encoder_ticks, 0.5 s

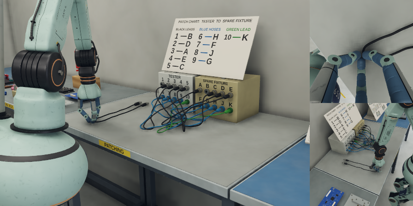R joints -32 18 140 -16 15 95, 245 169 15, 0 0 -100, 68 -74 0, 5, tips 0 -10 147, 9 6 147, -9 5 147. Torso joints 272. Base. Camera -468 -923 415, 68 69 -26, 70 -71 -4
1683,2254,3640,1865,2224,3127,5,0,-10,147,9,6,147,-9,5,147,272,0,0,2048

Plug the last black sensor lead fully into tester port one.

1684,2257,3639,1869,2223,3121,43,0,-26,147,31,16,146,-24,14,146,272,0,0,2048
